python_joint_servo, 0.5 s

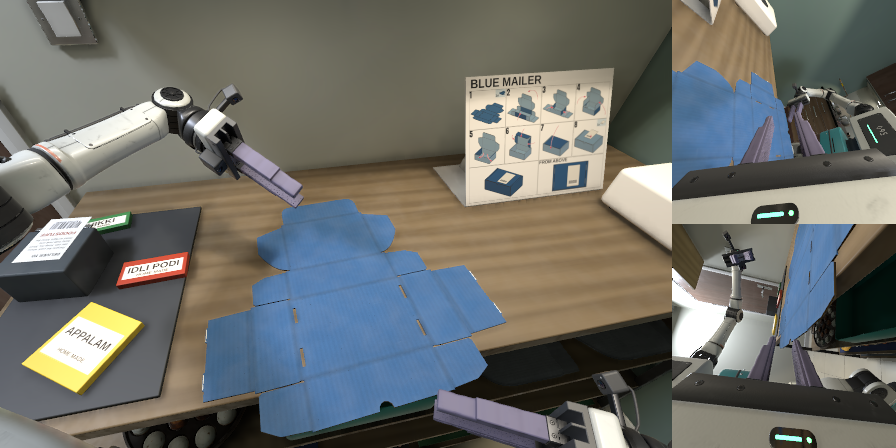R joints 24 61 -61 107 153 -47 -25, 322 -61 29, -3 99 -11, 6 -11 -99, 31. L joints 72 54 -67 63 147 -93 -25, 501 232 181, -15 -92 -35, -47 -25 85, 38. Torso joints 358. Base. Head 20 42. Camera 149 29 474, 70 26 -67, 34 -94 0
right.servo_j([0.412, 1.064, -1.066, 1.876, 2.669, -0.822, -0.442])
right.gripper.move(0.031)
left.servo_j([1.250, 0.948, -1.176, 1.092, 2.558, -1.632, -0.430])
left.gripper.move(0.038)
torso.move(0.358)
base.move(0.000, 0.000, 0.000)
head.move(0.351, 0.732)

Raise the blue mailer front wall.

right.servo_j([0.264, 0.964, -0.976, 1.737, 2.711, -0.947, -0.533])
left.servo_j([1.238, 0.856, -1.155, 0.907, 2.612, -1.756, -0.525])
